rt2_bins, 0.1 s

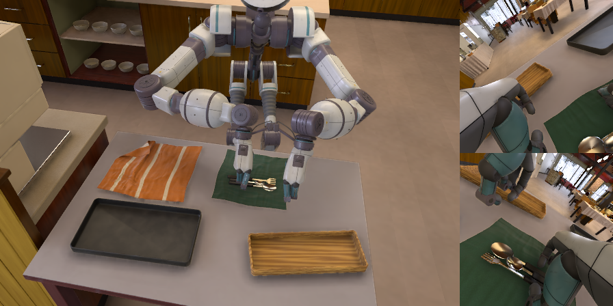R 832 -81 8, 0 1 -100, 99 -16 0, 22, tips 25 28 134, 26 86 135, 9 54 80. L 938 67 69, -4 1 -100, -98 20 4, 21, tips 24 -29 133, 25 -87 135, 9 -54 93. Base. Camera 1760 -144 997, -74 0 -67, -1 100 2

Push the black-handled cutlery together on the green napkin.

0 130 124 138 128 128 128 195 128 128 127 128 128 128 128 128 130 128 128 128 128 128 128 211 128 131 129 128 126 130 128 127 129 128 128 128
